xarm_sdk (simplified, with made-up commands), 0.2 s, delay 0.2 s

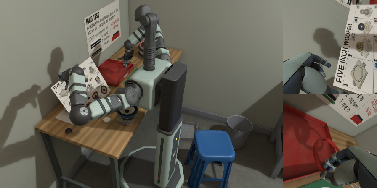R 447 -339 113, 1 0 -100, 71 -71 1, 2, tips 13 32 104, 20 47 105, 5 47 105, -8 36 47. L 459 277 308, 41 5 -91, -79 52 -32, 45, tips 13 0 104, 13 -78 105, 5 -37 63, -8 -34 55. Base. Camera -482 1021 1089, 39 -69 -61, -86 -50 1
right.set_servo_cartesian([446.7, -339.3, 112.6, 179.5, -0.3, 45.1])
right.set_gripper_position(26)
right.move_thumb(12.8, 31.7, 104.1)
right.move_index(20.2, 46.9, 105.2)
right.move_middle(5.2, 46.5, 105.1)
right.move_ring(-8.2, 35.8, 47.5)
left.set_servo_cartesian([459.2, 277.2, 307.6, -160.6, 14.6, -118.2])
left.set_gripper_position(470)
left.move_thumb(13.0, -0.4, 104.4)
left.move_index(12.9, -78.3, 105.4)
left.move_middle(5.0, -36.8, 62.7)
left.move_ring(-8.2, -33.8, 55.5)
base.move(0.0, 0.0, 0.0)

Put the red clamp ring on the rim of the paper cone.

right.set_servo_cartesian([448.8, -342.3, 110.4, 179.7, -0.4, 45.1])
right.set_gripper_position(0)
right.move_thumb(13.1, 42.7, 100.1)
right.move_index(18.9, 40.9, 103.1)
right.move_middle(5.4, 41.0, 103.0)
right.move_ring(-8.2, 35.4, 47.8)
left.set_servo_cartesian([461.8, 273.5, 307.4, -160.8, 14.8, -118.3])
left.set_gripper_position(468)
left.move_thumb(12.9, -0.1, 105.0)
left.move_index(13.0, -78.4, 105.7)
left.move_middle(5.0, -36.8, 62.8)
left.move_ring(-8.2, -33.8, 55.8)
base.move(-10.1, 20.4, -0.5)
